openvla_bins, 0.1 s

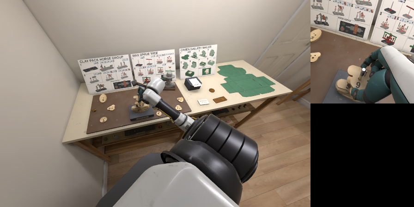R -111 -41 695, -43 64 64, -18 -75 63, 30, tips 15 16 124, 15 78 125, 6 44 67, -10 42 59, -22 40 54. Base. Head -45 50. Camera 694, 0 -64 -77

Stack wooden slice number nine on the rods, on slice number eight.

129 134 135 128 128 128 42 128 128 128 128 128 128 128 128 127 128 128 128 128 128 128 128 128 128 128 128
